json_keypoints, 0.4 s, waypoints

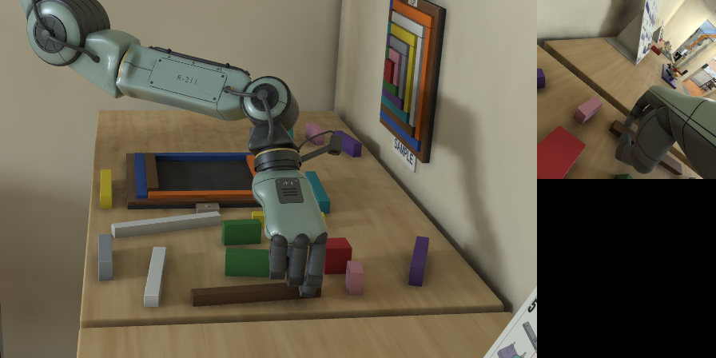R 681 78 3, 0 0 -100, 78 -62 0, 6, tips 22 37 129, 24 70 132, 8 54 76, -14 51 68. Base. Camera 1295 -821 542, -57 75 -33, 79 61 5
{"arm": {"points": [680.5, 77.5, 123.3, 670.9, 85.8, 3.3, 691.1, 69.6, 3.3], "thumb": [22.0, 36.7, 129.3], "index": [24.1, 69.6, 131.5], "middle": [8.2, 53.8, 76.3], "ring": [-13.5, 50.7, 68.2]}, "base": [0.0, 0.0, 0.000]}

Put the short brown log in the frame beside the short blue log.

{"arm": {"points": [680.2, 77.9, 126.3, 670.2, 86.4, 6.2, 691.5, 69.4, 6.4], "thumb": [22.2, 35.0, 129.4], "index": [24.1, 70.7, 131.5], "middle": [8.2, 53.9, 76.2], "ring": [-13.5, 50.3, 68.7]}}
